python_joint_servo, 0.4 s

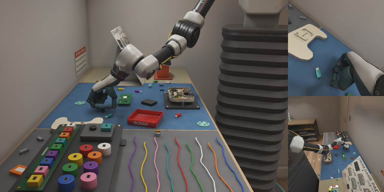R joints 34 19 42 -21 -62 73, 526 -516 9, 0 0 -100, 27 -96 0, 14, tips 17 26 107, 17 67 108, 7 43 74, -10 40 66, -22 39 59. Torso joints 438. Base. Camera 1354 -30 372, -89 -35 -31, -36 93 0
arm.servo_j([0.590, 0.326, 0.726, -0.360, -1.085, 1.281])
arm.gripper.move(0.014)
arm.move_thumb(0.017, 0.026, 0.107)
arm.move_index(0.017, 0.067, 0.108)
arm.move_middle(0.007, 0.043, 0.074)
arm.move_ring(-0.010, 0.040, 0.066)
arm.move_little(-0.022, 0.039, 0.059)
torso.move(0.438)
base.move(0.000, 0.000, 0.000)

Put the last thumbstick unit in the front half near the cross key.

arm.gripper.move(0.008)
arm.move_thumb(0.018, 0.028, 0.107)
arm.move_index(0.018, 0.061, 0.108)
arm.move_middle(0.007, 0.044, 0.074)
arm.move_little(-0.021, 0.039, 0.059)
